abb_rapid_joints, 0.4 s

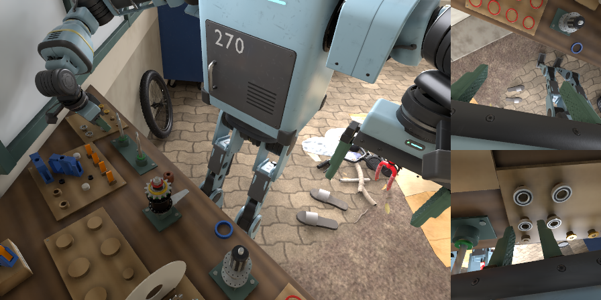R joints 63 61 -83 97 84 -89 34, 316 -373 854, -40 -1 -91, 3 -100 0, 34. L joints -10 107 27 126 109 -88 42, 307 380 1149, 0 0 -100, 0 -100 0, 110. Torso joints 519. Base. Camera 626 336 1427, -60 -40 -69, -62 78 8
T_ROB_R: MoveAbsJ [62.9,60.9,-82.8,97.4,84.4,-89.5,34.4], vmax, fine, tool0;
T_ROB_R: g_MoveTo 34.4;
T_ROB_L: MoveAbsJ [-10.0,107.2,27.1,126.1,108.7,-87.8,42.3], vmax, fine, tool0;
T_ROB_L: g_MoveTo 110.0;
Set_torso [519.4];
Set_base [0.0,0.0,0.0];

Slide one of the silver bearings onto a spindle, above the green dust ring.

T_ROB_R: MoveAbsJ [62.7,60.7,-82.8,97.2,84.3,-89.2,34.3], vmax, fine, tool0;
T_ROB_R: g_MoveTo 0.4;
Set_base [0.2,-0.1,0.0];
